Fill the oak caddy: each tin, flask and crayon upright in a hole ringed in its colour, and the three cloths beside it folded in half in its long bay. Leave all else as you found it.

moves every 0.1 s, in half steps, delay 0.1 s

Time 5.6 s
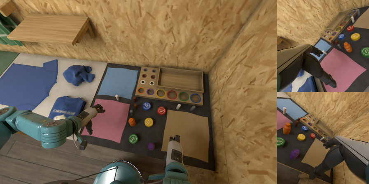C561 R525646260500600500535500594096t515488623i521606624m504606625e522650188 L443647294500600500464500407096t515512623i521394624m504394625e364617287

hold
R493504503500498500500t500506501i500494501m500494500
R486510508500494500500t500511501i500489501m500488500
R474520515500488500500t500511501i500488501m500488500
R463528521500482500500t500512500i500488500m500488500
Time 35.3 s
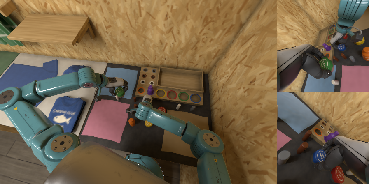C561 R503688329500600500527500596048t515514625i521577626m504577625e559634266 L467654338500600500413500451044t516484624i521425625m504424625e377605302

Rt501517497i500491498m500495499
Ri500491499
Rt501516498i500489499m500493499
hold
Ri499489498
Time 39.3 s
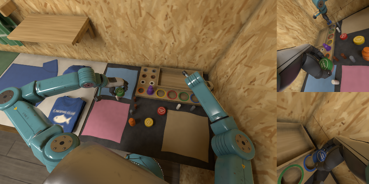C561 R584671343502600502597498523044t515516624i521576625m503575625e575622264 L467654338500600500413500451044t516484624i521425626m504424626e377605302

hold
hold
R497500501
hold
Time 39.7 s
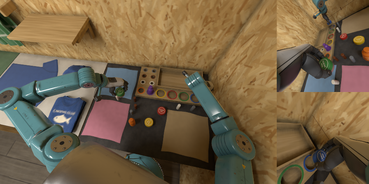C561 R584671343502600502597498523044t515516624i521576625m503575625e575622264 L467654338500600500413500451044t517484624i521425626m504424626e377605302

hold
hold
R500508500
R500516500
R500526500
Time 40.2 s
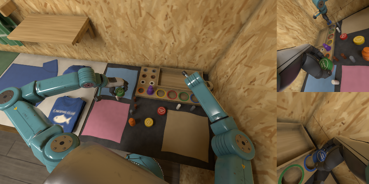C561 R584672343502600502597498523044t515516624i521576625m503575625e574623264 L467654338500600500413500451044t517484624i521425626m504424626e377605302

R501530498 Lt500483497
R499530497
R500524500
R500518500
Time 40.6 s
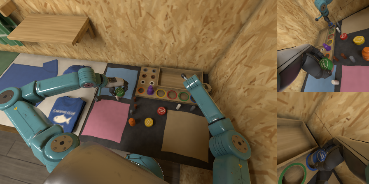C561 R584678343502600502597498523044t515516624i521576625m503575625e574625264 L467654338500600500413500451044t516484624i521425626m504424626e377605302

R500512500
hold
hold
R500500500
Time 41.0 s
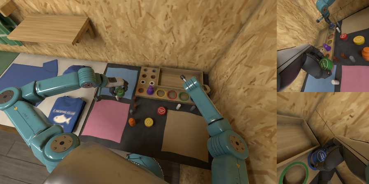C561 R584681343502600502597498523044t515516624i521576625m503575625e573626264 L467654338500600500413500451044t516484624i521425626m504424626e377605302

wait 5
R501498498
hold
hold
hold
R497502501
R496504500
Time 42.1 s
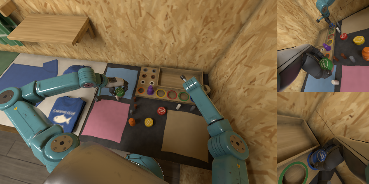C561 R584680342502600502597498523044t515516624i521576625m503575625e573626264 L467654338500600500413500451044t516484624i521425626m504424626e377605302

R494506498
R496510500
R498514499
R498516499e496500502
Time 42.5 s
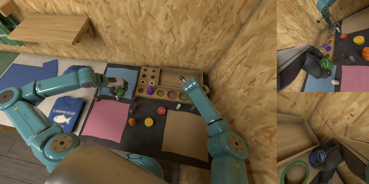C561 R583682342502600502597498523044t515516624i521576625m503575625e572627264 L467654338500600500413500451044t516484624i521425626m504424626e377605302

R498516499e496500502
R500512500e496502502
R500510500e497504501
R500506500 Lt499483497
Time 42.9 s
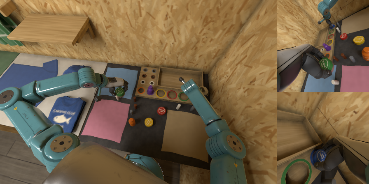C561 R583685342502600502597498523044t515516624i521576625m503575625e572628264 L467654338500600500413500451044t516484624i521425626m504424626e377605302

hold
hold
R500502500t500513498i499492499m501496499
Rt500504500i500497500m500498500
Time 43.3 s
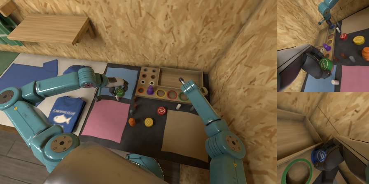C561 R583686342502600502597498523044t515516624i521576625m503575625e571628264 L467654338500600500413500451044t515484624i521425626m504424626e377605302

Rt500499500i500501500m500501500
Rt500499500i500501500m500501500
Rt500498500i500502500m500502500
Rt500498500i500502500m500502500
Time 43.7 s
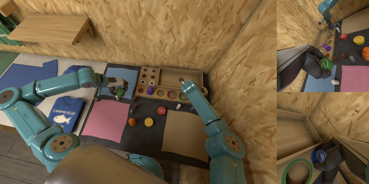C561 R583686342502600502597498523048t515514624i521578626m504577626e571628264 L467654338500600500413500451044t515484624i521425626m504424626e377605302

Rt500495500i500505500m500506500 Lt502484497
Rt500497500
hold
hold
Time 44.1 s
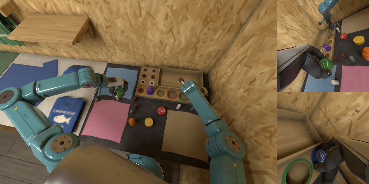C561 R583686342502600502597498523057t515511624i521582626m503582626e571628264 L467654338500600500413500451044t515484624i521425626m504424626e377605302

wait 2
R500486500
R500472500
R500458500
R500450500
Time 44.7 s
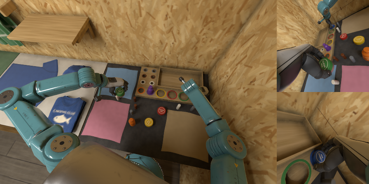C561 R583683342502600502597498523057t515511624i521583626m504583626e572627264 L467654338500600500413500451044t515484624i521425626m504424626e377605302

R500452500m501500500
R500462500
R500472500
R500482500
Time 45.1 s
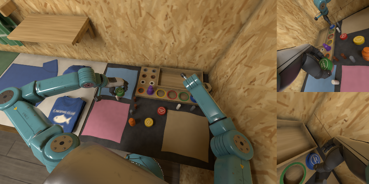C561 R583673342502600502597498523057t515510624i521583626m504583626e575622264 L467654338500600500413500451044t515484624i521425626m504424626e377605302

R500490500
hold
hold
hold
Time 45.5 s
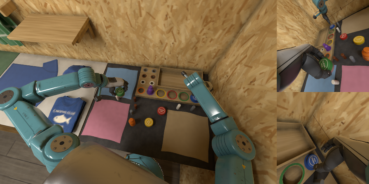C561 R583671342502600502597498523057t515510624i521583626m504583626e575622264 L467654338500600500413500451044t515484624i521425626m504424626e377605302

hold
Re491520499
Re484534499
Re479538499
Re477534499
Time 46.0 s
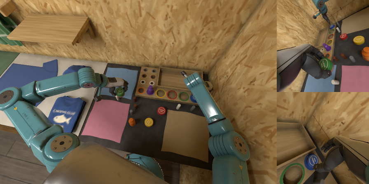C561 R583671342502600502597498523057t515510624i521583626m504583626e573627264 L467654338500600500413500451044t515484624i521425626m504424626e377605302

Re474534500
Re471530501
Re468528501
Re467526500
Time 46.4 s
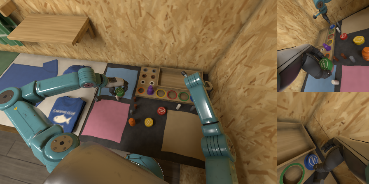C561 R583671342501600502597498523057t515510624i521583626m504583626e567634263 L467654338500600500413500451044t515484624i521425626m504424626e377604302

Re466524502
hold
hold
hold
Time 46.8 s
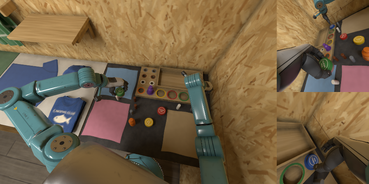C561 R583671342502600502597498523057t515510624i521583626m504583626e562637263 L467654338500600500413500451044t515484624i521425626m504424626e377605302

R502492501 L513500499
R502482504502500497500 L527502498500502500500
R505472508505500496500e511486505 L542504498500504500500
R505464510507500497500e520478506 L553504498500506500500
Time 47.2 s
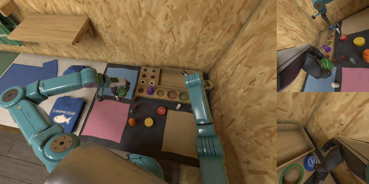C561 R583668343504600503597496523057t515510624i521583626m504583626e563635264 L472654338500600500412500453044t515484624i521425626m504424626e381608306

R509452513508500495500e525468506 L569506496500506500500
R508444514509500496500e526462507 L581508495500506500500
R509438515510500495500e525458509 L590508495500508500500
R509438515510500495500e524454508 L594508498500508500500
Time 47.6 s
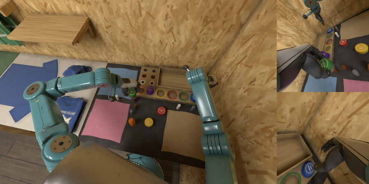C561 R585656346507599510597491522057t515510624i521583626m504583626e569628265 L488656337500600500410500457044t515484624i521425626m504424626e395617318

R510436518510500495500e521450508 L594510500501508498500
R508436517510500495500e517448506 L593512502501508498500
R509436515510500495500e516448505 L592514504500508500500t502483497i500511498m500506499
R509436515510500495500e511454505 L593514506500508500500
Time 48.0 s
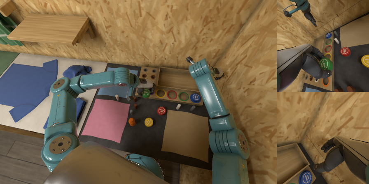C561 R587644350511598516597486522057t515510624i521583626m504583626e572620266 L506658337500600500408500462044t515484624i521425626m504424626e410623325

R509436513510500495500e504464505 L593514506501508498500
R505434510510500495500e502466504 L593514506501508498500
R502432508511500493500e501470503 L592514508501508498500
R501434506510500492500 L592516508501508498500
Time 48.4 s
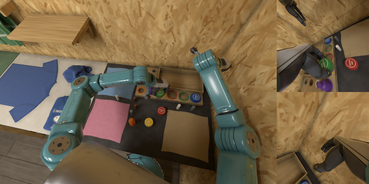C561 R588630353515596524596480520057t515510624i521583626m504583626e573611267 L526661339500600499405499468044t516484624i521425626m504424626e429627329

R502434504511498493500 L592516511501508498500
R502434504510498495500 L592516511501506498500
R503434502510500495500 L591518513501506498500
R501434503510500495500 L589518516500506496500
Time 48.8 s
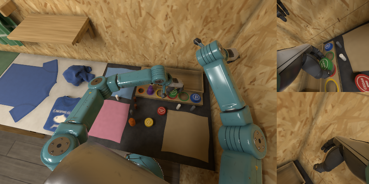C561 R589616354519593531595474519057t515510624i521583626m504583626e573605267 L546665341500600499404499473044t516484624i521425626m504424626e449628329

R501440503509500494500e501462498 L579524517500506496500
R501446503509500494500e502462497 L567530514
R502452501508500495500e502466497 L549538512500502496500
R501458503507500497500 L532542509
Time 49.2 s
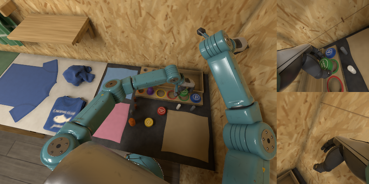C561 R590602355523589538593469517057t515510624i521583626m504583626e573596267 L563672344501600499403501477044t516484624i521425626m504424626e469628323

R501466503507500497500 L517542506501500498500
R499474502 L508536503
R500480500504500498500 L503526502
R500488500 L501518503
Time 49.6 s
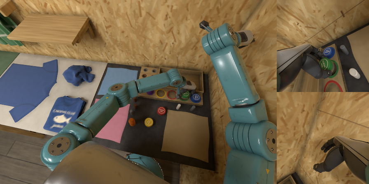C561 R590596355525588541593467516057t515510624i521583626m504583626e573593267 L565679345502600499403502477044t516484624i521425626m504424626e472631320

R500494500 L499510502
hold
hold
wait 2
L500502500
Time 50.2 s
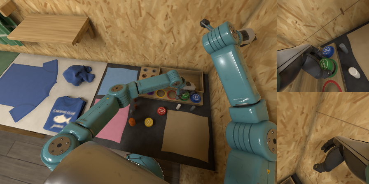C561 R590595355525587542593466515057t515510624i521583626m504583626e573593267 L565681345502600499403502477044t516484624i521425626m504424626e472632320

L498504499
L498508499
L500512500
L500514500
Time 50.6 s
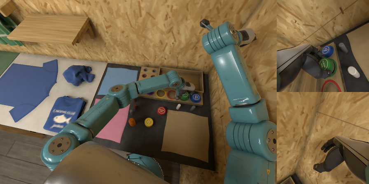C561 R590595355525587542593466516057t515510624i521583626m504583626e573593267 L565682345502600499403502477044t516484624i521425626m504424626e472632320

L500514500
L500514500
L500512500
L500508500
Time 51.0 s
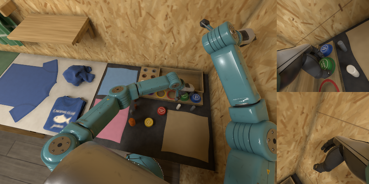C561 R590595355525587542593466516057t515510624i521583626m504583626e573593267 L565685345502600499403502477044t516484624i521425626m504424626e472633319

L500506500
hold
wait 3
Lt500492499i499506499m500503499
Lt500501500i500501500m500501500
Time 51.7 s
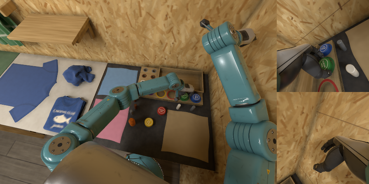C561 R590595355525587542593466516057t515510624i521583626m504583626e573593267 L565686345502600499403502477046t516485624i521424626m504424626e472634319

Li500499500m500499500
Lt500501500i500498500m500498500
Lt500501500i500497500m500497500
Lt500502500i500497500m500497500
Lt500505500i500494500m500495500
Lt499506500i500496500
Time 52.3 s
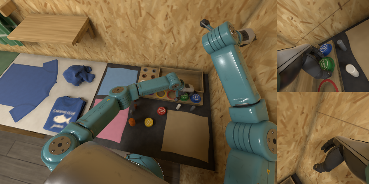C561 R590595355525587542593466516057t515510624i521583626m504583626e573593267 L565686345502600499403502477050t516486624i521421626m504421626e472634319

Lm500498500
hold
hold
hold
L500490500t499502500i500499500m500499500
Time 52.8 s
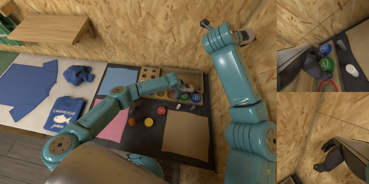C561 R590595355525587542593466516057t515510624i521583626m504583626e573593267 L565686345502600499403502477059t515491624i521418626m504417626e472634319

L500476500t499501500
L500460500t500499500m500499499
L497450498t500497500e492474516
L483448489
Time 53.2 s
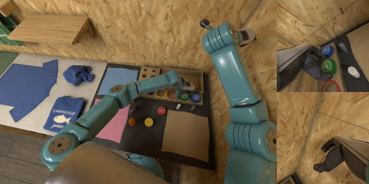C561 R590595355525587542593466516057t515510624i521583626m504583626e573593267 L565679345502600499403502477060t515491624i521417626m504416625e471631321

L464454478
L445472468499498502500
L434490458499496502500
L429500455
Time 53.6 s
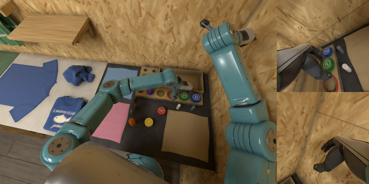C561 R590595355525587542593466516057t515510624i521583626m504583626e573593267 L556672340502600500403502476058t515490624i521417626m504416625e462630325

L429502455499498502500
L429502455499496502500
L429502455499496502500
L432502457e439502504
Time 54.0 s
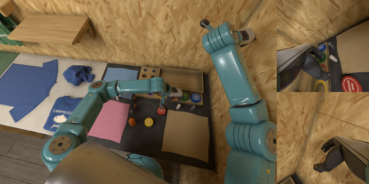C561 R590595355525587542593466516057t515510624i521583626m504583626e573593267 L541672330502600500404502473058t515490624i521417626m504416625e447634327

L439504462499498502500
L451514469500498504500
L461524475498498503500
L476530485499498502500
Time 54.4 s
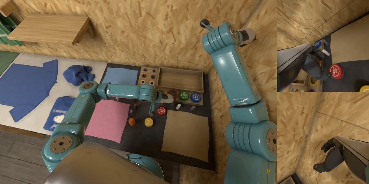C561 R590595355525587542593466516057t515510624i521583626m504583626e573593267 L528675322500600500404500471058t515490624i521417626m504416625e433635326

L488530493
L495524497
L498516499
L500508500
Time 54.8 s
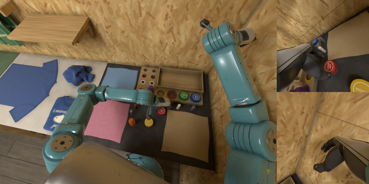C561 R590595355525587542593466516057t515510624i521583626m504583626e573593267 L527680321500600500404500471058t515490624i521417626m504416625e431638325

hold
hold
L500508500t500503500i500497499m500497500
L500514500t500504500i500496499m500496500
L502522501
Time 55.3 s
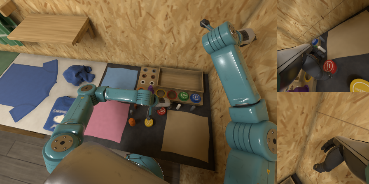C561 R590595355525587542593466516057t515510624i521583626m504583626e573593267 L527681321500600500404500471061t515491624i521415625m504415625e431639325

L503526499i500498500
L501524498
L501518498
L502514501
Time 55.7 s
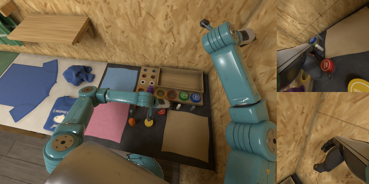C561 R590595355525587542593466516057t515510624i521583626m504583626e573593267 L527686321500600500404500471066t515494624i521412625m504413625e431641324

L502510501
hold
hold
hold
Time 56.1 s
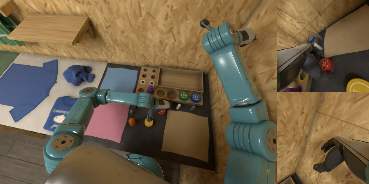C561 R590595355525587542593466516057t515510624i521583626m504583626e573593267 L527688321500600500404500471066t515494624i521412625m504412625e431642323

Lt500495500i500506500m500505500
hold
Lt500495500i500506500m500505500
Lt500496500i500506500m500505500
Lt500496500m500505500
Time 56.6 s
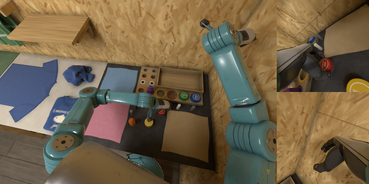C561 R590595355525587542593466516057t515510624i521583626m504583626e573593267 L527688321500600500404500471056t515489624i521419625m504418625e431642323

Lt500496500i500505500m500505500
Lt500496500i500505500m500505500
Lt500501500i500499500m500505500
Li500499500m500505500
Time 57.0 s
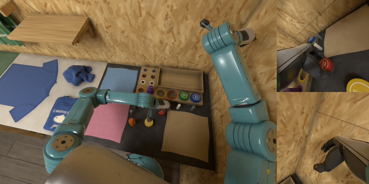C561 R590595355525587542593466516057t515510624i521583626m504583626e573593267 L527688321500600500404500471047t515486625i521424625m504424625e431642323

Lt501494500i499503500m500501500
Lt501486498i499508499m500501499
Lt501481497i499511498m500503499
hold
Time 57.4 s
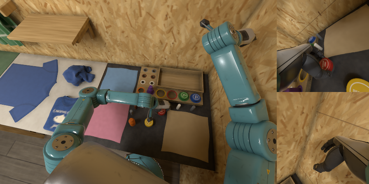C561 R590595355525587542593466516057t515510624i521583626m504583626e573593267 L527688321500600500404500471045t515484624i521424625m504424625e431641323

Li500512498m501506498
Lm501506499
hold
hold
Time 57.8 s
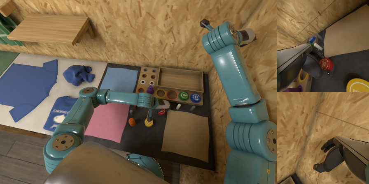C561 R590595355525587542593466516057t515510624i521583626m504583626e573593267 L527688321500600500404500471045t515484624i521424625m504424625e431642323

L500488500
L500474500
L500458500
L502448501
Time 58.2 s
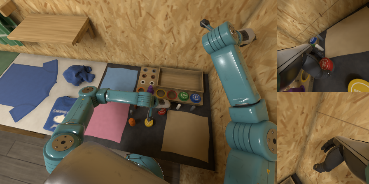C561 R590595355525587542593466516057t515510624i521583626m504583626e573593267 L527684321500600500404500471045t515484624i521425625m504424625e431641324

L509442513
L520444529500502500500
L532464546500504500500e528470515
L542486557500504500500
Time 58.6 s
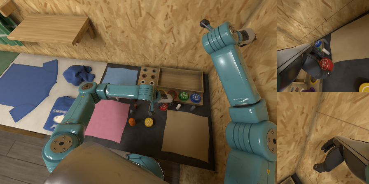C561 R590595355525587542593466515057t515510624i521583626m504583626e573593267 L531672326500600500404500472045t515484624i521425625m504424625e436634327

L545496564501504498500
L547498565499504497500
L545498564499504497500
L543500560501504498500
